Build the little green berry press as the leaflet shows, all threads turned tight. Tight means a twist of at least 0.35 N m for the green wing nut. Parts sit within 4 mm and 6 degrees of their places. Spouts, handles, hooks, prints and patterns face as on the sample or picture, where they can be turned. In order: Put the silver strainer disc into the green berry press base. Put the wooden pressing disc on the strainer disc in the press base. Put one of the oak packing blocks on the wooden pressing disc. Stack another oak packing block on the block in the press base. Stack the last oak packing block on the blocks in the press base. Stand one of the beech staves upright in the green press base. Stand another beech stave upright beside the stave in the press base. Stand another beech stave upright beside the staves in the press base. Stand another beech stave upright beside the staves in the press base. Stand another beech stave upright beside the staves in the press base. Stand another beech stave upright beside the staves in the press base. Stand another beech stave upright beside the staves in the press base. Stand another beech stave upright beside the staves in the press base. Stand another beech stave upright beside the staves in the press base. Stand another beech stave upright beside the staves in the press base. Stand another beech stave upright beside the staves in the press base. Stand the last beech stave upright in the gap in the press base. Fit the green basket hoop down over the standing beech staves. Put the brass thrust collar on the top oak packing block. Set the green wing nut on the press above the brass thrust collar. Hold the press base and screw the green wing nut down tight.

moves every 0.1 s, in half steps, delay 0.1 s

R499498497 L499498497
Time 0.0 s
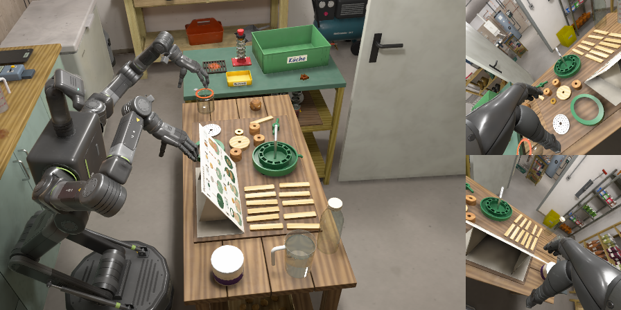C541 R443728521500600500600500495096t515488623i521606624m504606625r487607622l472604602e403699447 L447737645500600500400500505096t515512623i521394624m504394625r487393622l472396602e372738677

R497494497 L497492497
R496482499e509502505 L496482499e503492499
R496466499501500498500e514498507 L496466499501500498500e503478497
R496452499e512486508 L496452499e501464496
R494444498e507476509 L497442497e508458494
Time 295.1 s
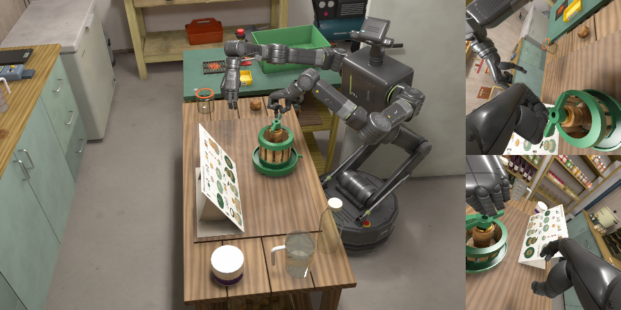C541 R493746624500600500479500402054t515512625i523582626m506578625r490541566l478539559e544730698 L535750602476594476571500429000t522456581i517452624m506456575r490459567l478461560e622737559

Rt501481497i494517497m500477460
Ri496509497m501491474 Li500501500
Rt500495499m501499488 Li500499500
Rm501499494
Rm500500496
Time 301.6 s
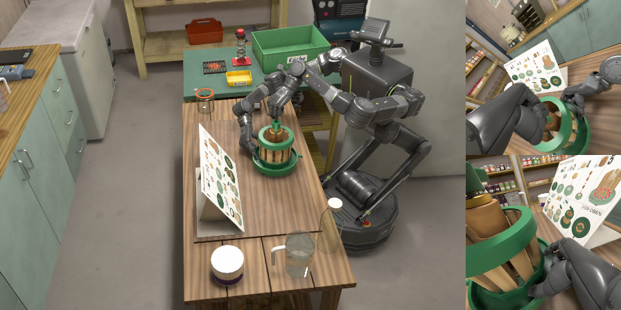C541 R519805610561571464450500413050t518503625i516592626m506544568r490541560l479540554e545778713 L539759612495600497582506557000t521456580i517450625m506457575r490459567l478461560e615730569

Rm500500503r500500503 L553500430
L523500413
Rm500500502l501500501 L488498413
Rr500500501l501500501 L455498424
L430500447i499499500
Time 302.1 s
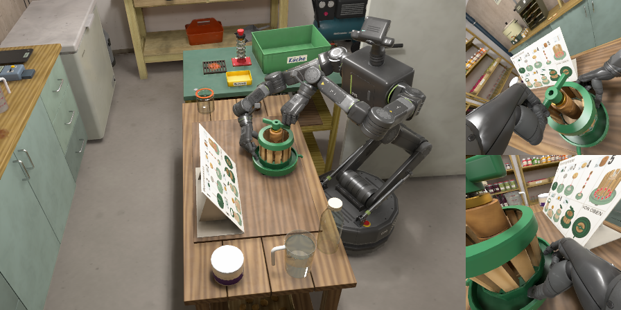C541 R519805610561571464450500414053t517501625i516594626m506543571r490541563l478539557e545778713 L546759596496600497582505557000t521456580i518455624m506457575r490459567l478461560e624732558

Rl500500501 L416500479
L415500512e448492556
Rm500501501r500500501 L426498546
Rt498497500i499503500 L447498570
L478498586i499497501
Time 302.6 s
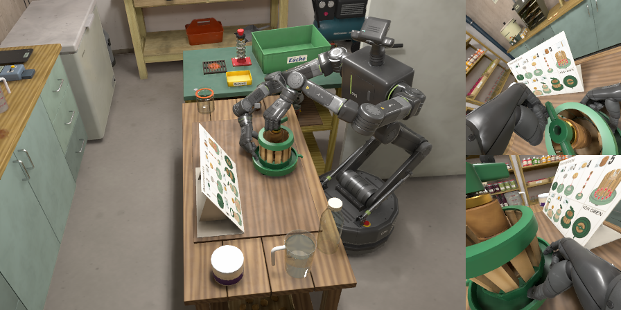C541 R519805610561571464450500413053t517500625i516594626m506543571r490541564l479539558e545778713 L527759593497600497582504557000t521457581i518456623m506457575r490459567l478461560e615731568

Rm500500501 L511498589i499496501
Rt497501500i499498500 L545496577i499496501
Rt498507500i500492500m500500499r500500499l500500499 L571498557i499496501e511490487
Rt498515500i500485501m500500497r500500497l501500498 L587498523i499495502
Rt498517500i500483501 L590500492
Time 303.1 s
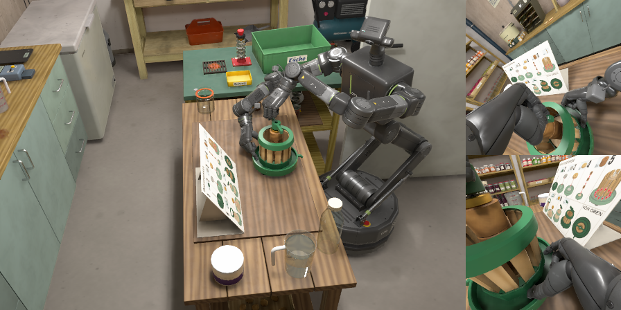C541 R519805610561571464450499413053t518500626i516593626m506543572r490541564l478539558e545778713 L531759612496600497582505557000t521456580i517453624m506457575r490459567l478461560e611730575

Rt497509500i499491501m500500497r500500497l501501498 L579498458i499496501
Rt498501499i499497499m500500497r500500497l501501498 L560500432i499498500
Rt498499499i499499499m500500497l500500498 L530500415i499499500
Rt498498499i499501499r500501497l500500498 L497498412
Rt498500499i499499499m500501499l500501499 L462498421i499496501e516502485
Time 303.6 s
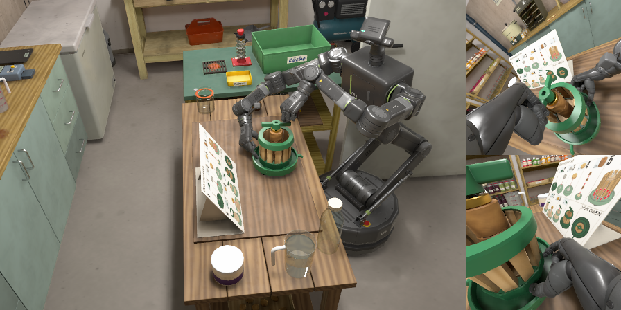C541 R519805610561571464450499414042t517508625i516586626m506544567r490541560l479540555e545778713 L547759602495600497582505557000t521456580i517453624m506457575r490459567l478461560e622732560

Rm500501501r500501500l500501500 L437498439e490498509
Rm500500502r500500502l500500501 L420500469
Rt498502500i499497500m500499503r500499503l500499502 L414500503
Rm500499503r500499503l500499502 L422500540i499494502
Rm500500503l501499502 L440498566
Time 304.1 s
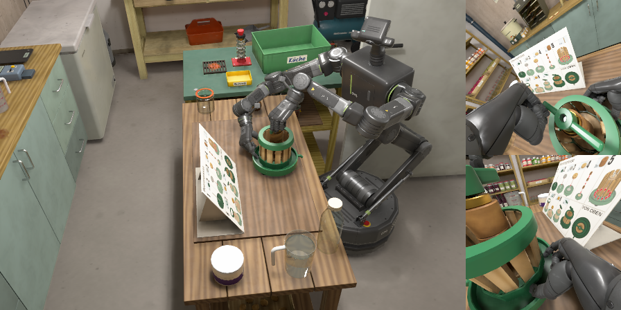C541 R519805610561571464450500414043t517507624i516586625m506544568r490541560l478540555e545778713 L532759590497600498582504557000t521456580i517453624m506457575r490459567l478461560e619732563

Ri500498500r500500502l501500502 L470498585i499495501
Rt498501500m500500502 L503498588i499499500
Rr500500502 L537498581i499498500e489490519
Rl500500501 L565498561i500501500e506488494
Rm500500501 L585498530
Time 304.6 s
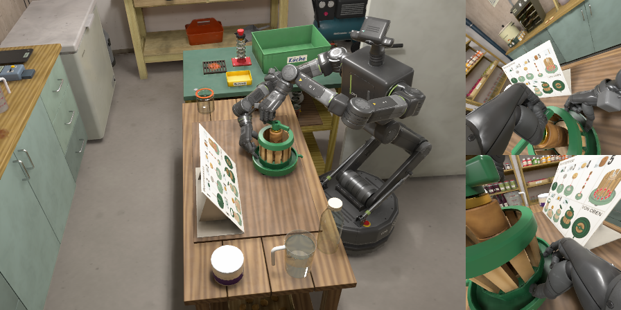C541 R519805610561571464450500413042t517507625i516586626m506543571r490541563l479540557e545778713 L526760609496600497582505557000t521456580i516446626m506457575r490459567l478461560e610731576

Ri499498500 L590498502i500504499
L579500475
L559498459i500503499
L540498453i500504499
L526498456
